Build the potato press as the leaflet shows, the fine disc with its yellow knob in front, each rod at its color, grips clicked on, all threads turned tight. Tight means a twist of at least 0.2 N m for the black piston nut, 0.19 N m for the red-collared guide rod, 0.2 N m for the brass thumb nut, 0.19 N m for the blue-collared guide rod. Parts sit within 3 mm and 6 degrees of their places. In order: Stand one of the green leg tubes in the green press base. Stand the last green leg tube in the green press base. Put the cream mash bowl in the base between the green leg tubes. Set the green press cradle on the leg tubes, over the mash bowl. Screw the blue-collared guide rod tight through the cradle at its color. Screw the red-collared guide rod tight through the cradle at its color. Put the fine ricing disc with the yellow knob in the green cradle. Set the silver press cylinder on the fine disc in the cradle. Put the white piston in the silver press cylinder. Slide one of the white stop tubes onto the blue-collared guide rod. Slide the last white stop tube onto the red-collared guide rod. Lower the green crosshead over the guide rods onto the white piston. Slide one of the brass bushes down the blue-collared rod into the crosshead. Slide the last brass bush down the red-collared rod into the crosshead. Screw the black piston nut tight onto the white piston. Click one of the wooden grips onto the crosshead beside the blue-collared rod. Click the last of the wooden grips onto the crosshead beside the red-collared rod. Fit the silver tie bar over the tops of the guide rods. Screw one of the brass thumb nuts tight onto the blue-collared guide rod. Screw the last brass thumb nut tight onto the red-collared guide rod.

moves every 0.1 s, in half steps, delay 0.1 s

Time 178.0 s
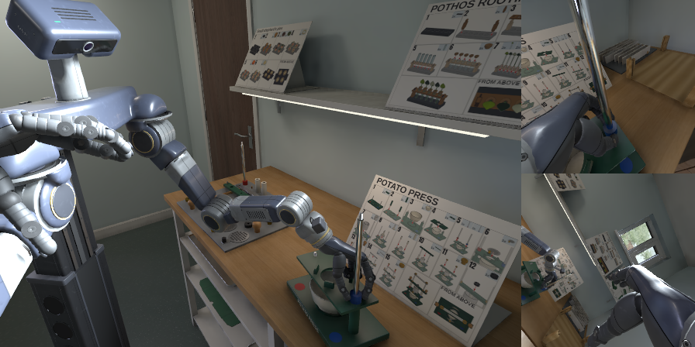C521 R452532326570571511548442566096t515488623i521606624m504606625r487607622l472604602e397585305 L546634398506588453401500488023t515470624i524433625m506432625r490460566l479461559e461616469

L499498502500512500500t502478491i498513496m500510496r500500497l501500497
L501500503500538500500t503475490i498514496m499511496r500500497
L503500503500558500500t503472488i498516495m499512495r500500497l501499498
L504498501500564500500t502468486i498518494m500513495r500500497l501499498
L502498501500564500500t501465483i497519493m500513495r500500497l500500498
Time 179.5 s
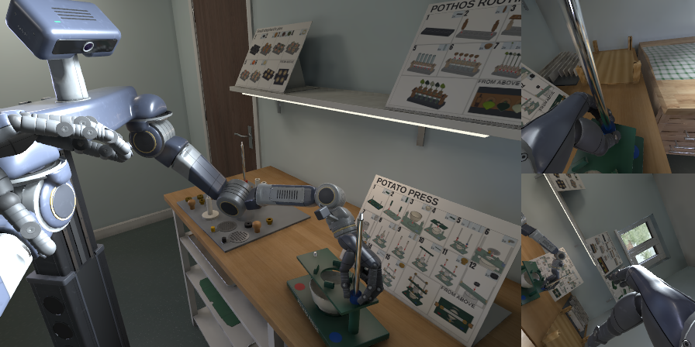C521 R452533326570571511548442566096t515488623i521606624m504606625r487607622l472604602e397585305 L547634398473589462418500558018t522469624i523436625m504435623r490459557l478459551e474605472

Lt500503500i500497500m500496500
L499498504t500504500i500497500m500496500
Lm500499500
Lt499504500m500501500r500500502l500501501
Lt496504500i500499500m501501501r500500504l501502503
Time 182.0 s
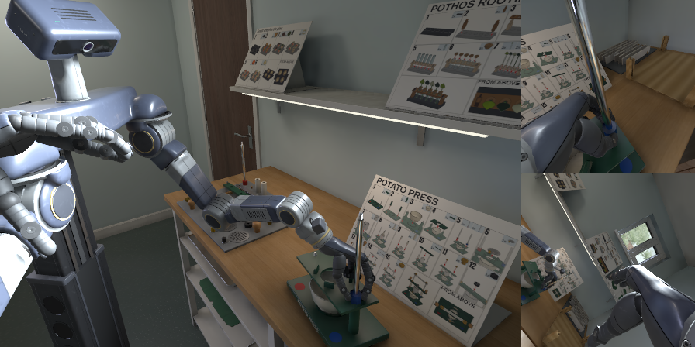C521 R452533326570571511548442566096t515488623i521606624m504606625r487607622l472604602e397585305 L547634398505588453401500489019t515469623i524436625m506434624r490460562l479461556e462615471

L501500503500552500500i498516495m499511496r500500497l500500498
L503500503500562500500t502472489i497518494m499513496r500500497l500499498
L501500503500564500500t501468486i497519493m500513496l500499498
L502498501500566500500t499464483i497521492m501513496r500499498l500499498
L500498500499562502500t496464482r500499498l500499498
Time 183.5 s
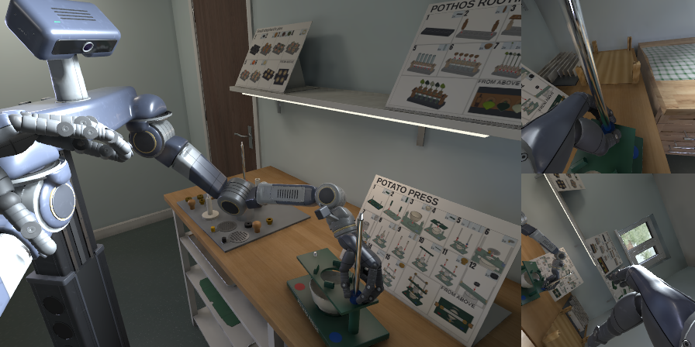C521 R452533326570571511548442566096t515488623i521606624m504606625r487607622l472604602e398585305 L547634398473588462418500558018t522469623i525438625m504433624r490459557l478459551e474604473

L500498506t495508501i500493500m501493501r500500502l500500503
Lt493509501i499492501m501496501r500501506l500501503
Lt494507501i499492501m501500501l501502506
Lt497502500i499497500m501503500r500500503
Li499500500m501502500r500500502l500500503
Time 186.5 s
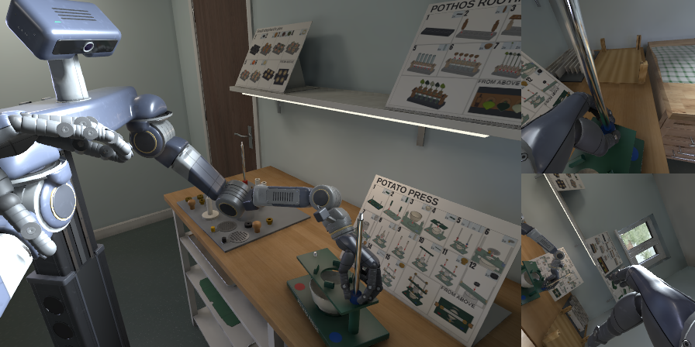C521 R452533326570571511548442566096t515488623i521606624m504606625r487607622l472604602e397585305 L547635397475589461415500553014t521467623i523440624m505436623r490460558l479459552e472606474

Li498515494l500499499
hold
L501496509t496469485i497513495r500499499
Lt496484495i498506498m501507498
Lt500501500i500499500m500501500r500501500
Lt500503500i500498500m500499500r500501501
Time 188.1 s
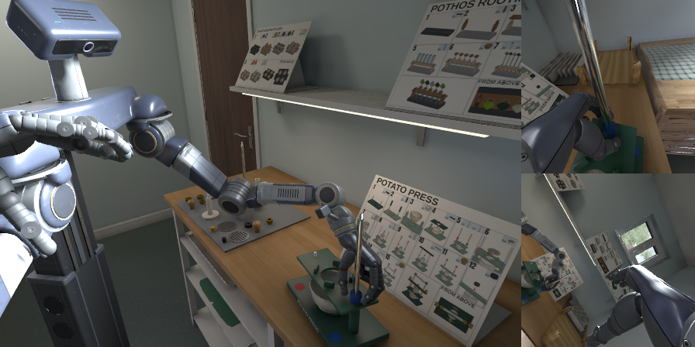C521 R452533326570571511548442566096t515488623i521606624m504606625r487607622l472604602e397585305 L547634398473588462418500558032t515476624i523429625m506430625r490460565l479461558e474604474

L497500503500476500500r500500501
L492500504502440501500
L488500504500420500500
L489500503500414500500m500499500
L493498502498424499500t500496500i500505500m500504500
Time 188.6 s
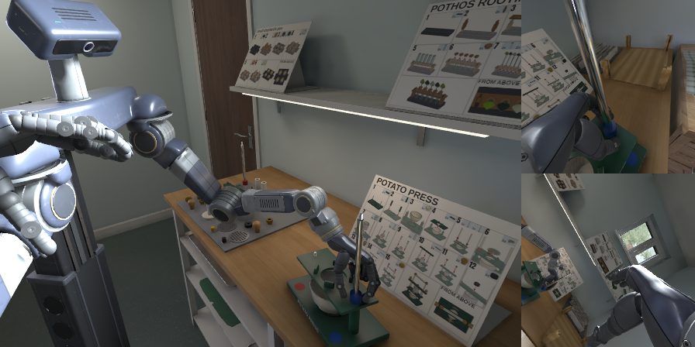C521 R451532326570571511548442566096t515488623i521606624m504606625r487607622l472604602e397585305 L546634398496589454400500508032t515477624i523429625m506430625r490460566l478461559e465614473

L497496501498456499500m500499500
L499498502500486500500t500496500i500505500m500499500
Lt500496500i501500500
Lt500496500i500499500
hold
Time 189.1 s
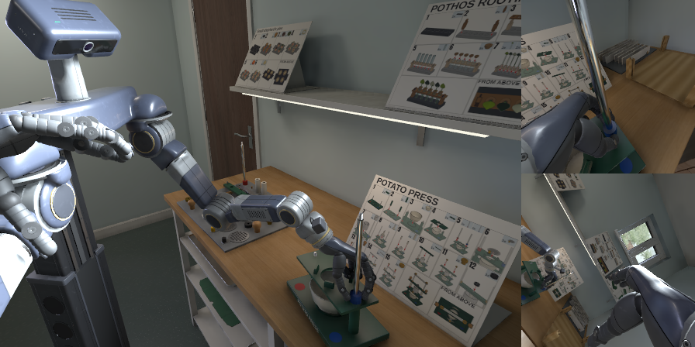C521 R452533326570571511548442566096t515488623i521606624m504606625r487607622l472604602e398585305 L546634398505588453401500488025t516471624i524433626m506429625r490460566l478461559e463615471

Li500503500m500501500
Lt501485495i499510497m500508498r500500498l501500499
Lt502480493i499513496m500510497r500500497l501500497
Lt501483494i498510497m500507498
L501498504500508500500t501480493i498512497m499507498r500500497l501500497
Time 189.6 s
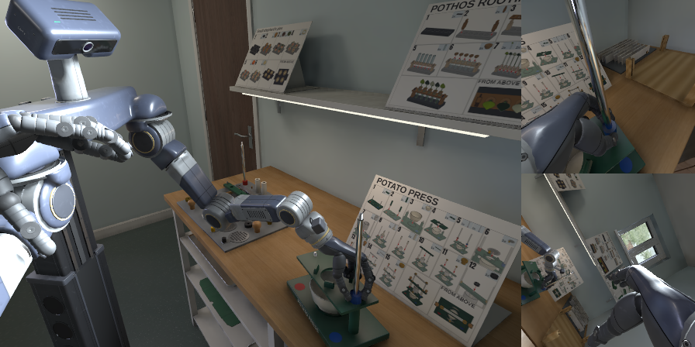C521 R452533326570571511548442566096t515488623i521606624m504606625r487607622l472604602e397585305 L546634398505588453401500488019t516468624i524435625m506433624r490460564l479461557e463615471

L501500503500532500500t502476491i498513496m499509497r500500497e517488518
L503500503500554500500t503473488i498516495m500511496l500500498
L503500503500562500500t502469486i498518494m500512495r500500497l500500498
L504500501500564500500t501466483i497519493m500513495l500500498
L502498501498566499500r500499497l500499498
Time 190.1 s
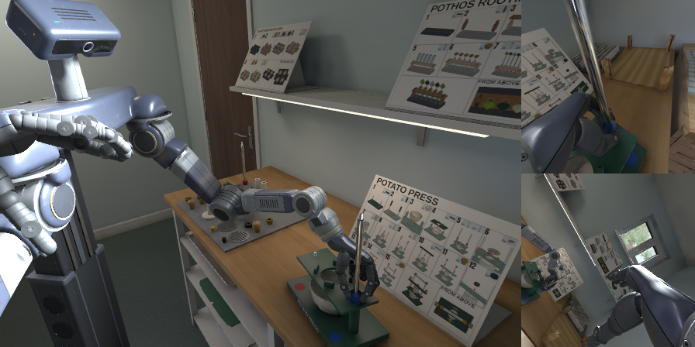C521 R452532327570571511548442566096t515488623i521606624m504606625r487607622l472604602e398585305 L547634398487589456404499528017t521467624i524436625m505435623r491460560l479461554e467611475

L502496501498558499500t496465482m501511497l500499498
L503496505498532499500t496467483m501512496r499499498
Lt495468483i498513494m501513495l500499499
hold
Lt494468484i498513495r500499499l500499499
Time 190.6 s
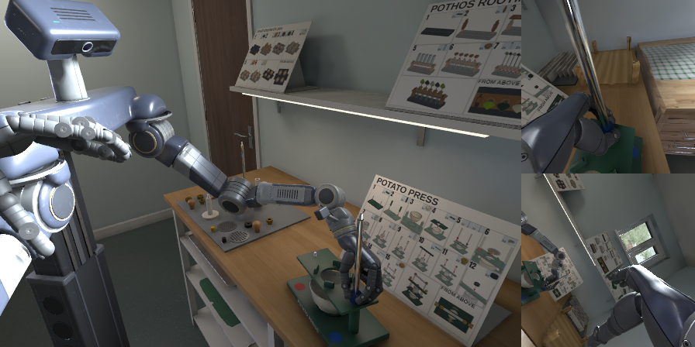C521 R452533326570571511548442566096t515488623i521606624m504606625r487607622l472604602e397585305 L546635397473588462419500558013t522465623i524440624m506435623r490459557l478459551e475604474

Lt497479491i498508497m500509497
Lt498495498i499502499m500502499r500500501l500501500
Lt500501500i500499500m500499500r500501501l500501501
Lt500502500i500498500m500498500
Lt499503500i500497500m500497500
L500496506t498505500i500496500m500495500
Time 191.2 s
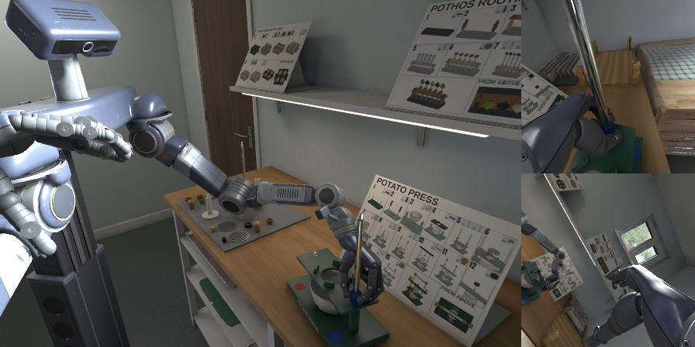C521 R452533326570571511548442566096t515488623i521606624m504606625r487607622l472604602e398585305 L547634398473588462419500558019t523468624i524437624m506433623r490459557l478460552e475604474

Lt495508500i500495500m500495501r500500504l501500502
Lt493508501i499494501m500498502r500501504l501501505
Lt495504501i500496501m500501502r500502504
Li500499501r500500505
Ll500500502
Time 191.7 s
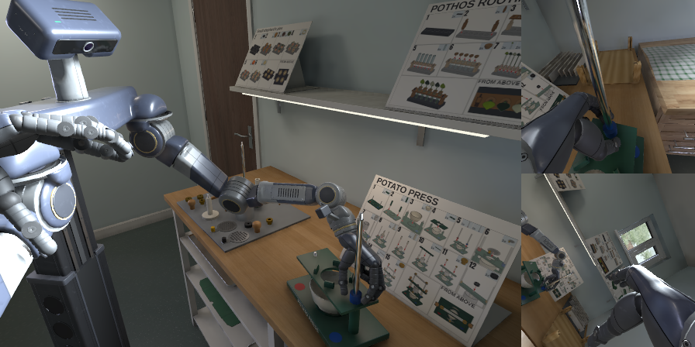C521 R452533326570571511548442566096t515488623i521606624m504606625r487607622l472604602e398585305 L547634398473588462418500558033t516477624i524429625m506429625r490461563l479461557e475604475

Lt499500500r500499503l500500502
Lt499500500m501500500
L497500503500488500500l500500502
L494500504502456501500
L490500505502426501500
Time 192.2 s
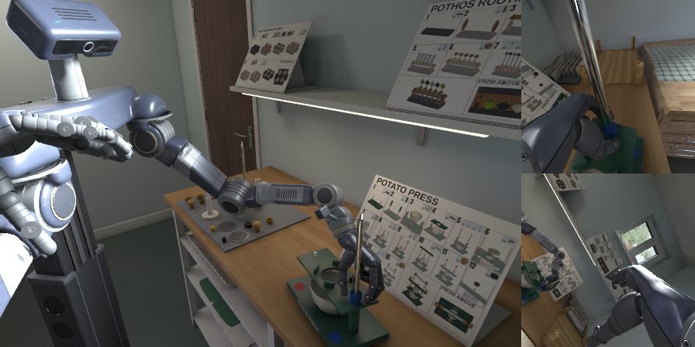C521 R452533326570571511548442566096t515488623i521606624m504606625r487607622l472604602e397585305 L547634398479589459411499545032t515477624i524430626m507430625r490460566l478461559e472607476

L489500503500416500500
L490498499498416499500t500497500i500504500m499502500
L496498501498442499500t500495500i500506500m499505500
Lt500495500i500506500m500505500
L499500502502496501500t500495500i500501500m500499500
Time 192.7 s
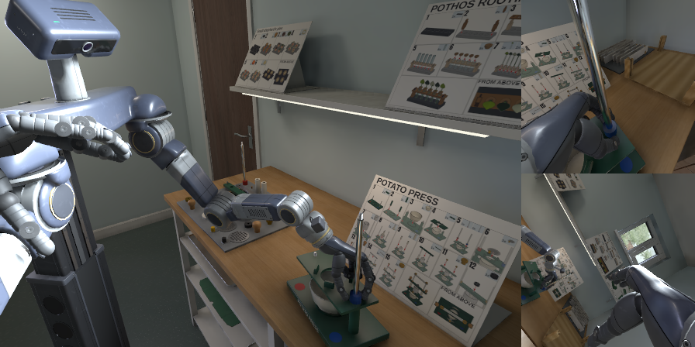C521 R452533326570571511548442566096t515488623i521606624m504606625r487607622l472604602e397585305 L547634398505588453401500489024t515473624i524434626m506433625r490460566l478461560e463614472

Lt500495500
Lt499500500i500501500m500501500
Lt500491497i499508498m500507498r500500499l501500499
Lt501482494i498513497m500511497r500500497l501500497
L499498502500502500500t502481493i498513496m500510496
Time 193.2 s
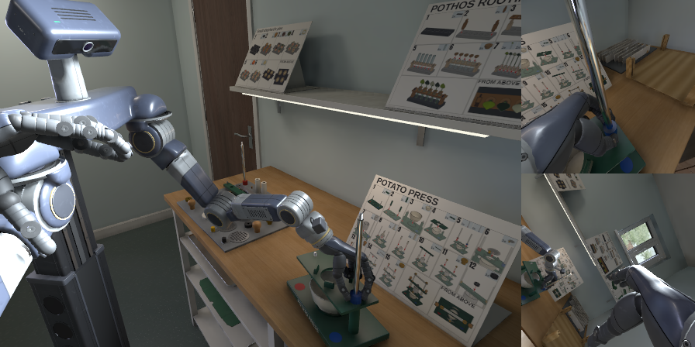C521 R452533326570571511548442566096t515488623i521606624m504606625r487607622l472604602e397585305 L546634398505589454401499488020t515469624i524436626m506434625r490460565l479461559e464614472

L499498504500522500500t502478492i498514496m499511496r500500497l501500497
L501500503500548500500t503474490i497515495m499513495r500500497l501500498
L501500503498560499500t502471487i497517493m500514494l500500498
L501498503498564499500t501467485i497518493m500515494r500500497l500500498
L502498501500566500500t500464482i497521492m500516494l500500498
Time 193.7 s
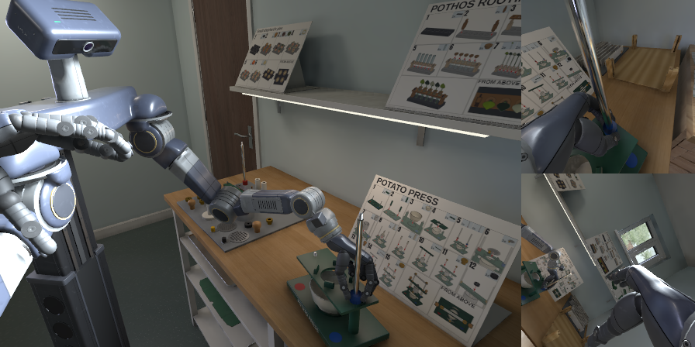C521 R452532327570571511548442566096t515488623i521606624m504606625r487607622l472604602e398585305 L547635399486589456404500529017t521469624i524437625m505436623r490460560l479460555e469610476

L501496498500564500500t497464482m500514495r500499497l500499498
L498496499498542499500t495463481i496519492l500499498
L498496506497516501500t495464482i497516494m501514495l500499498
L499496510497504501500i497513494m501515494r499499499
hold
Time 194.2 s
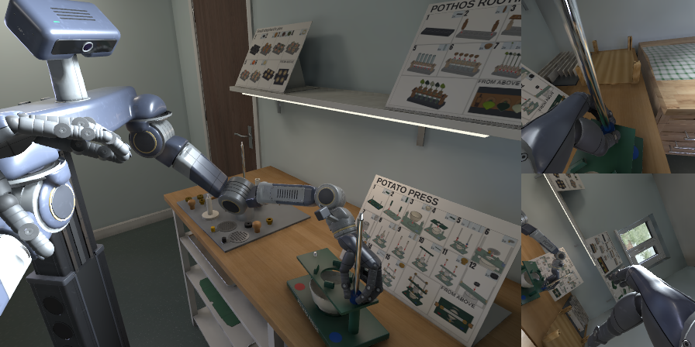C521 R451533326570571511548442566096t515488623i521606624m504606625r487607622l472604602e397585305 L546635397473589462418500558013t521467623i524441624m505436624r490459557l479459552e475604475

Lt494466482r499499499l500499499
Lt495471486i498512495m500514494r500499499
Lt497487496i499505498m500506498
Lt500501500i500499500m500501500r500501501l500501501
Lt500502500i500498500m500499500r500501501
Lt499503500i500498500m500498500
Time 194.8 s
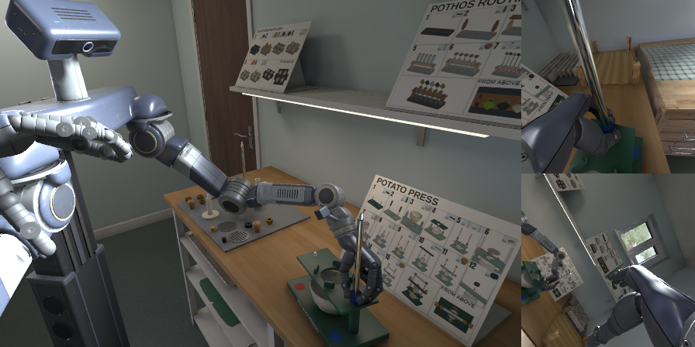C521 R452533326570571511548442566096t515488623i521606624m504606625r487607622l472604602e397585305 L547634398473588462418500558018t522469624i524438625m505434624r490459557l478459552e475604475

Lt499503500i500498500m500497500
Lt497508500i500494500m500494500r500500502l501501502
Lt496507501i500494500m501493501r500499504l501501504
Lt495505501i499494500m501497501r500501505l501501503
Li500498500m501502500
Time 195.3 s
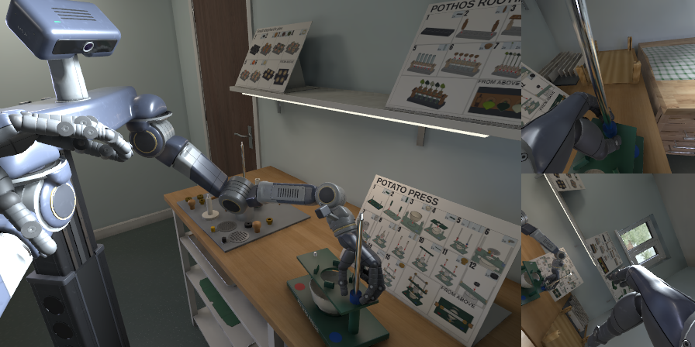C521 R452533326570571511548442566096t515488623i521606624m504606625r487607622l472604602e398585305 L547634398473588462418500558034t517477624i524430625m506426625r490459561l479460555e475604475

Lt498500500m500503500r500500502l500500502
L497498501r500500502
Lr500500502
Lr500500502l500500502
Lr500500502
L499498504500498500500
L497500503502472501500l501500501
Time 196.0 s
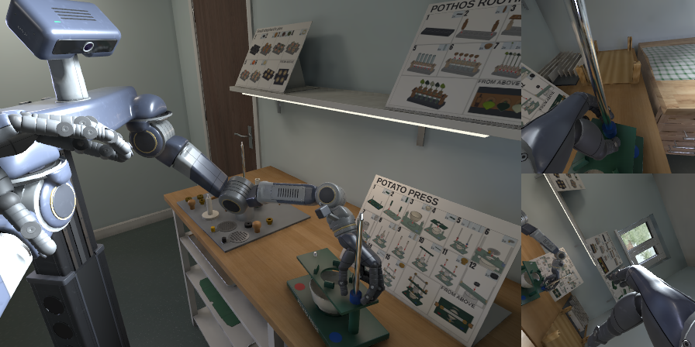C521 R452533326570571511548442566096t515488623i521606624m504606625r487607622l472604602e397585305 L547634398473588462418500558032t516477624i524429625m506429625r490460565l478461558e475604475

L492500504502438501500
L489500503500420500500
L489500503500414500500
L492498499498426499500t499495500i500504500m500504500
L496498499499460497500
